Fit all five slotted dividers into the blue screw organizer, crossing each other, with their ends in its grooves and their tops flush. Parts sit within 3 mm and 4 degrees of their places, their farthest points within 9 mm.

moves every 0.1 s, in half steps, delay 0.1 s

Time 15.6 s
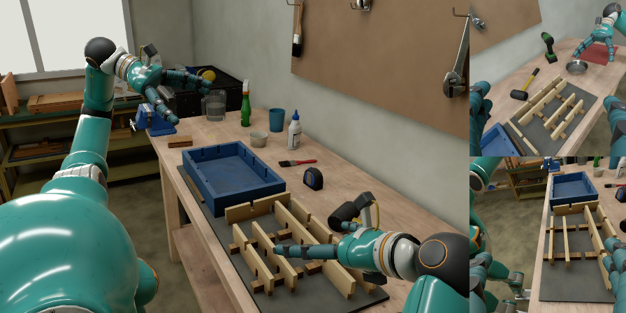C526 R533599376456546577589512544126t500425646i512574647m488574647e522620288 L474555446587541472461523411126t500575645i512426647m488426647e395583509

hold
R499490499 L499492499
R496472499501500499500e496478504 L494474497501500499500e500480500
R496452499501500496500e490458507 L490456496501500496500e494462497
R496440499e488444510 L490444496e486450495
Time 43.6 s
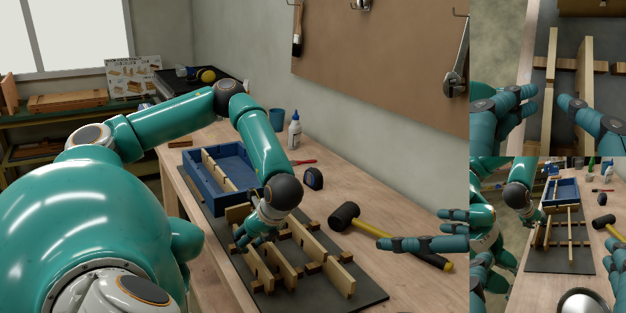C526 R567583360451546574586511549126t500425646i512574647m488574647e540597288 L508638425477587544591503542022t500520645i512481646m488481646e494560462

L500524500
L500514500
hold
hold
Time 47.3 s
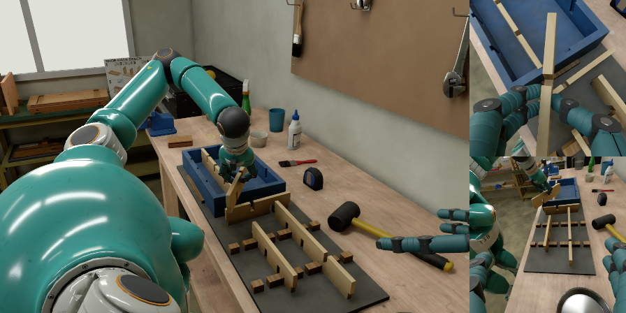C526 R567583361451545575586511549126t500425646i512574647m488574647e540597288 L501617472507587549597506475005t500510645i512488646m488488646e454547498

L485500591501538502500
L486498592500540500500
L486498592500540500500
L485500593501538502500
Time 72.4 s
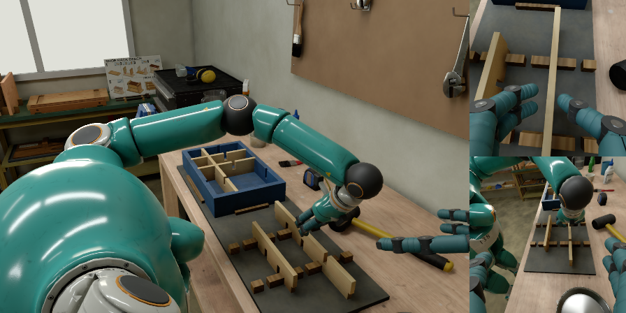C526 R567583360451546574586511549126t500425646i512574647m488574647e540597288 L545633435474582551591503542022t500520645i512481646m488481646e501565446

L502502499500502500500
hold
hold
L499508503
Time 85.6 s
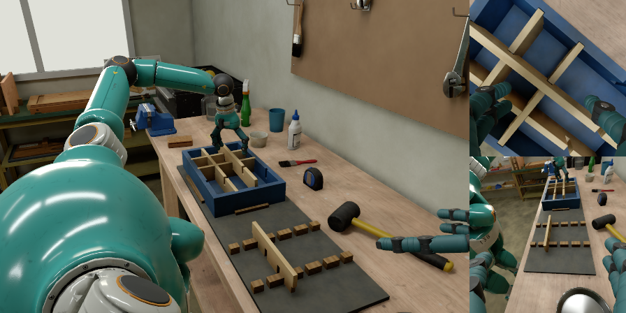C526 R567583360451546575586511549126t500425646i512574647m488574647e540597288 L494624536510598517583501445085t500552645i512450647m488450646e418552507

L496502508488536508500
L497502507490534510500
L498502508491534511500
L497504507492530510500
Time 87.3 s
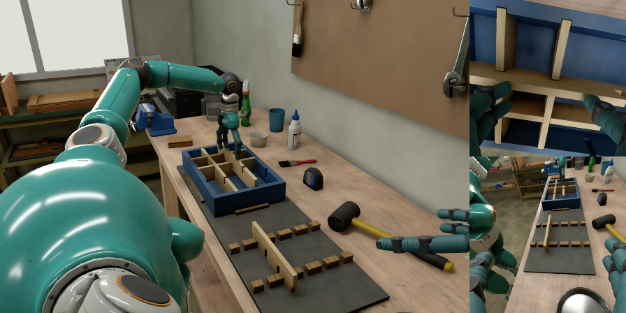C526 R567583360451546575586511549126t500425646i512574647m488574647e540597288 L493627539500600502549502413085t500552645i512450647m488450646e427554507

L503512501
L500510500
L500510500
L500512500
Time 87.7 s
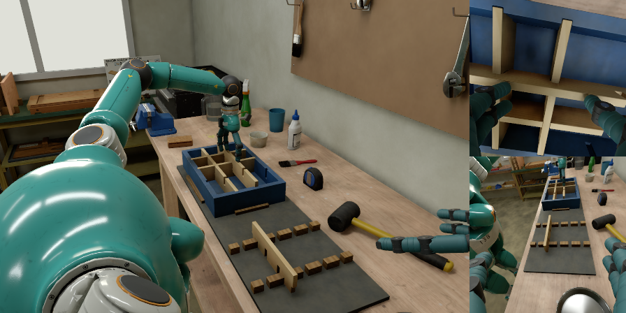C526 R567583361451546574586511549126t500425646i512574647m488574647e540597288 L493629540500600502549502413085t500552645i512450647m488450646e428555507

L500512500
L500512500
L500512500
L500512500
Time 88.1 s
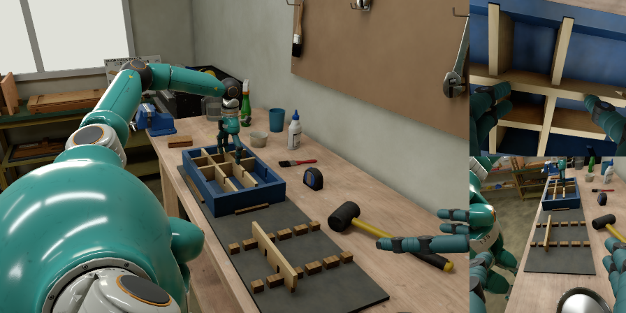C526 R567583360451546574586511549126t500425646i512574647m488574647e540597288 L493632540500600501549501413085t500552645i512450647m488450646e428556508

L500512500e503496498
L500512500
L501510502
L498514501
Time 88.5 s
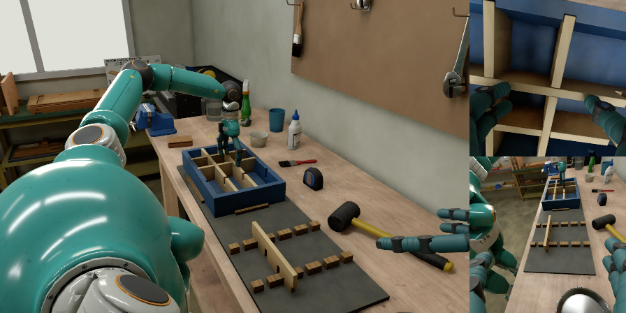C526 R567583360451546575586511549126t500425646i512574647m488574647e540597288 L493634539500600502549502413085t500552645i512449646m488450646e429555507

L498516501
L499522503
Lt500500501
L498522501
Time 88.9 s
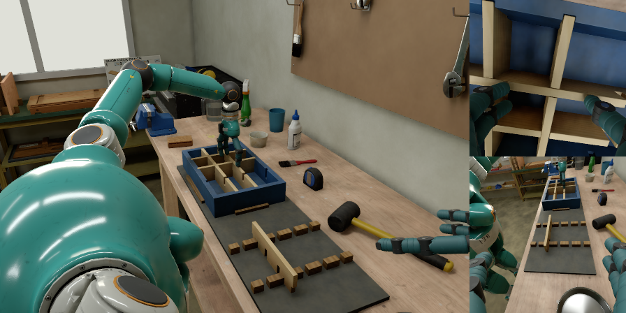C526 R566583360451545575586511549126t500425646i512574647m488574647e540597288 L493634539500600502549502413085t500552645i512449646m488450646e429556507

hold
hold
L498498501501498502500t500496501i500507501m500505500
L502474492501494502500t500488500i500514501m500512500
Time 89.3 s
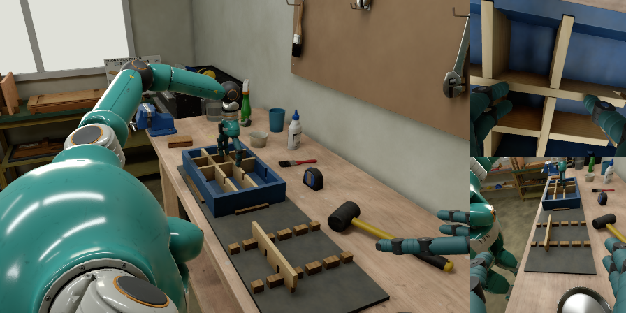C526 R567583360451545575586512549126t500425646i512574647m488574647e540597288 L493634539501600501549501413085t500551645i512448646m488450646e429556508

L509460457504484499500t500489500m500512500
L517458420507472495500t500492500i500512500m500512500
L519472401507464495500t500496500i500512500m500512500
L523482399505462494500t500494500i500512500m500512500
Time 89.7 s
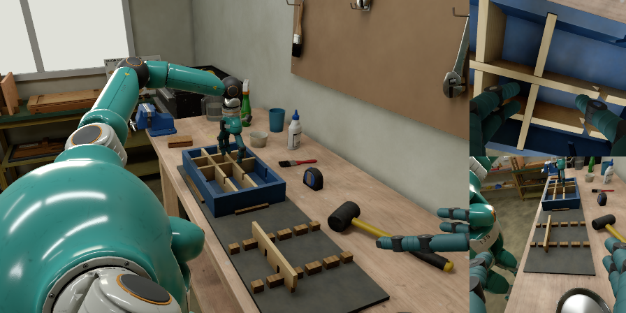C526 R567582361451546575586511549126t500425646i512574647m488574647e540597288 L496628530502600504559502419062t500541646i512461647m488462646e425553507

L524490401505462494500t500489500i500512500m500512500e508478494
L524494401507462495500t500488500i500512500m500512500e522474490
L523498399508462497500t500488500i500505500m500505500e536478489
L521500398507462495500i500505500m500505500e546476485
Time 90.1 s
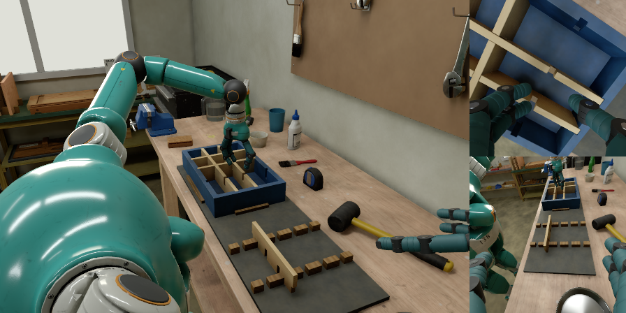C526 R567583361451546574586511549126t500425646i512574647m488574647e540597288 L501625508504599510579503439039t500531646i512475647m488475647e427548505

L524502398507462495500t500494500i500503500m500503500
L524500401508460497500t500495498i500504499m500504499
L523504399507460500500t500484494i500512496m500512496
L524502398507462500500t500495499i500503499m500503499e584470459
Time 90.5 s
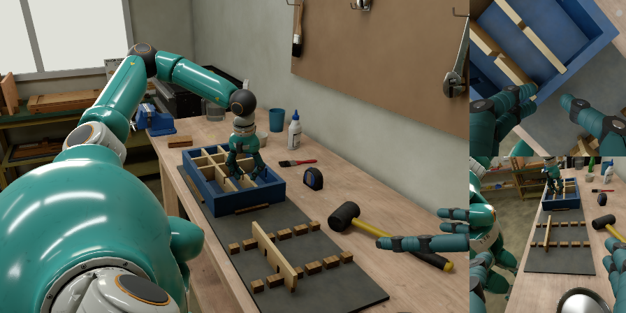C526 R567583361451546574586511549126t500425646i512574647m488574647e540597288 L506625486504598517593503464025t500522645i512480647m488480646e439543501

L525502400509462499500t500491497i500507498m500506498e591468445
L524500401509462499500t500507503i500495502m500494502e589474438
L525498400509462499500m500495502e586478431
L524506401507462500500e587488425
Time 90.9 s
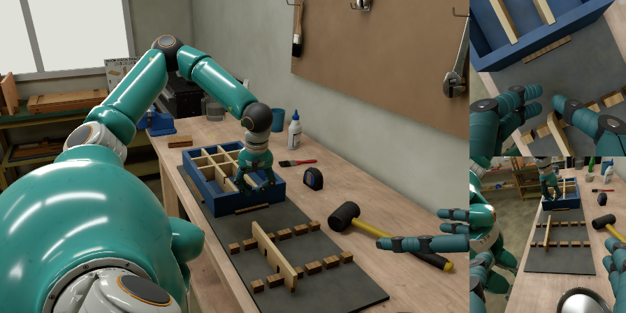C526 R567582360451546575586511549126t500425646i512574647m488574647e540597288 L512624464499597524600503492010t500513643i512486645m488486644e458537489

L525510400507462500500e586494416
L525518400508462502500
L524528405508464502500
L522534416507468500500
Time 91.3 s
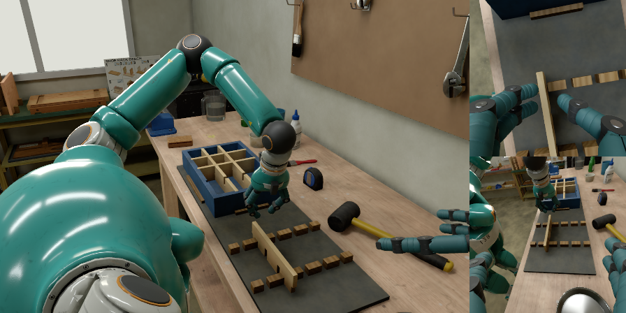C526 R567583361451546574586512549126t500425646i512574647m488574647e540597288 L518627442490595529598504521022t500520645i512481646m488481646e477535471

L516532435506476501500
L511522456503484501500
L505512479500492500500
L501504494
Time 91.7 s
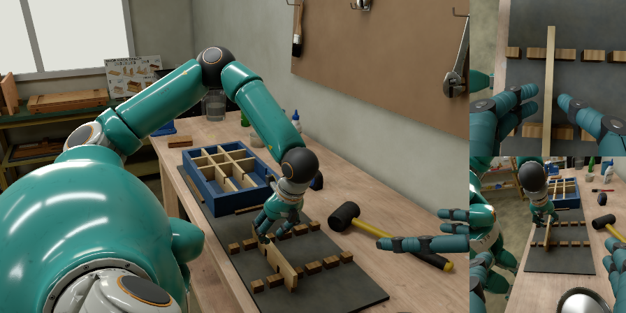C526 R567583360451546574586511549126t500425646i512574647m488574647e540597288 L521633427484594531592503539022t500520645i512481646m488481646e489540457

hold
hold
L503522501
L502542499
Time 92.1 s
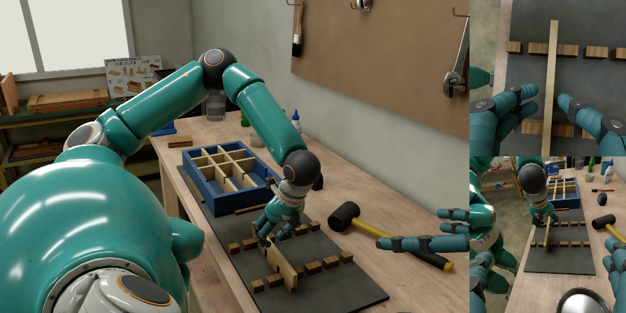C526 R567583361451546574586511549126t500425646i512574647m488574647e540597288 L521633426484594530592503540022t500520645i512481646m488481646e489541456

L502548499498500501500
L502540499
L500524500
hold
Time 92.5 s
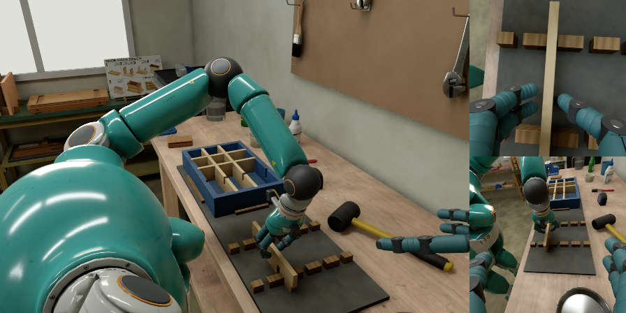C526 R567583361451546574586511549126t500425646i512574647m488574647e540597288 L522643426483594530592504540022t500520645i512481646m488481646e492546456

hold
hold
Lt500497500i500504500m500504500
Lt500496500
Lt500496500i500505500m500505500
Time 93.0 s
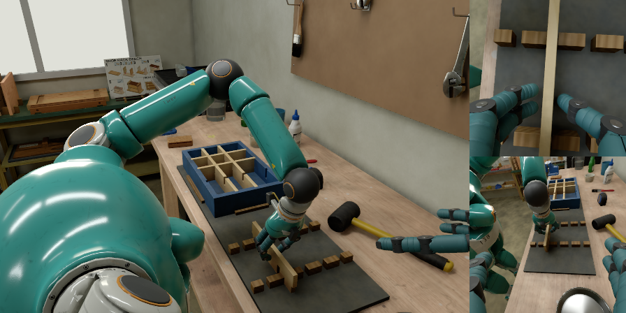C526 R567583360451546574586511549126t500425646i512574647m488574647e540597288 L522643426483594530592504540019t500519645i512483646m488483646e492547456

Lt500496500i500505500m500505500
Lt500496500i500505500m500505500
Lt500496500i500505500m500505500
Lt500498500i500505500m500505500
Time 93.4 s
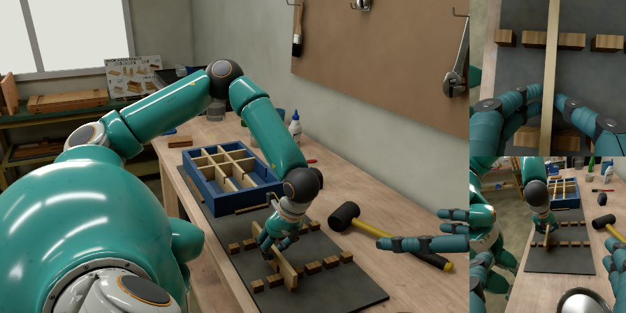C526 R567583360451546574586511549126t500425646i512574647m488574647e540597288 L522643426483594530592504540010t500514645i512488647m488488647e492547456

Lt500495498i500504498m500504498
Lt500484492i500512494m500512494
Lt500473485i500519490m500519490
L500498500t500472483i500521489m500521489
L500484500t500472484m500521489
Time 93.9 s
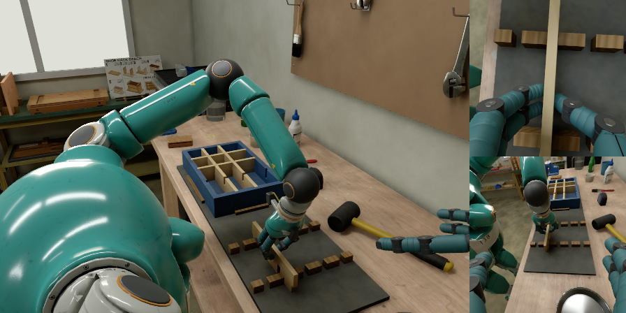C526 R567583361451546574586511549126t500425646i512574647m488574647e540597288 L522643426483594530592504540006t500513645i512490646m488490646e492547456

L500468500i500521489
L500460500
L500462500
L500476500e491482497
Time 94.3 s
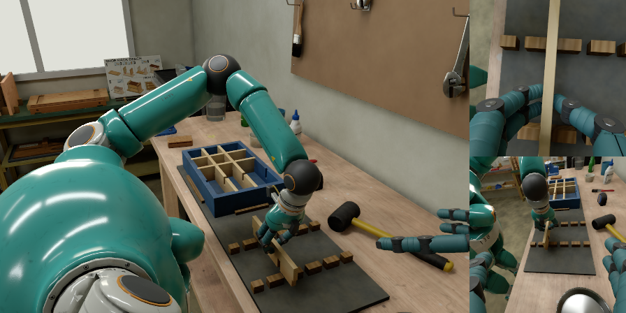C526 R567583360451546575586511549126t500425646i512574647m488574647e540597288 L522638426484594530592503540005t500512644i512490646m488490646e490543456

hold
hold
L500502500
L500496500
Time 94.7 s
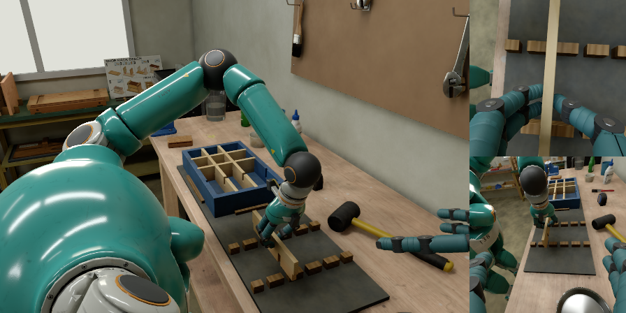C526 R567583360451546574586511549126t500425646i512574647m488574647e540597288 L522635426483594529592504540005t500512644i512490646m488490646e489541456

L500472500
L499450503499502503500
L495440518499510503500
L490442538499518503500
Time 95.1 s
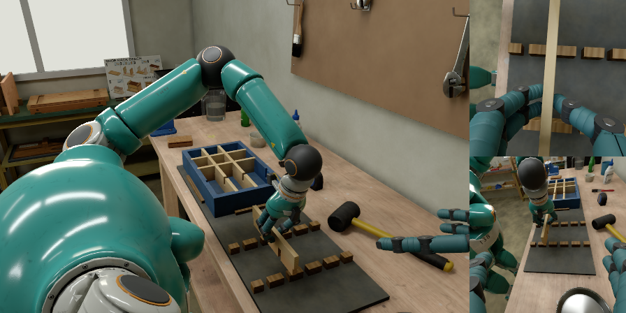C526 R567583360451546575586511549126t500425646i512574647m488574647e540597288 L522629426483594529592504539005t500512644i512490646m488490646e487539457

L486456556500528500500
L481474567501536497500
L479484571500538500500
L480488572500538500500
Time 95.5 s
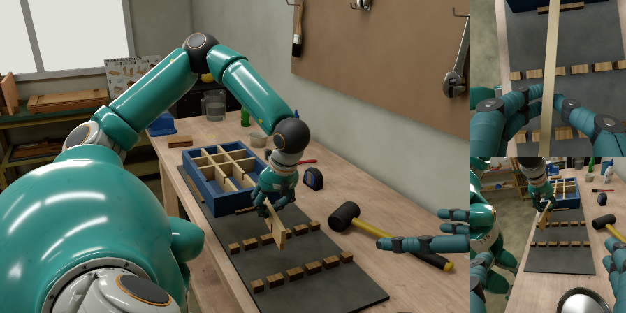C526 R567583360451545575586511549126t500425646i512574647m488574647e540597288 L519620437489594532598504520005t500512644i512490646m488490646e478533467

L480492572500538500500e444494556
L479496571501538502500e441496555
L479498571501536502500e443504552
L480502573501536502500
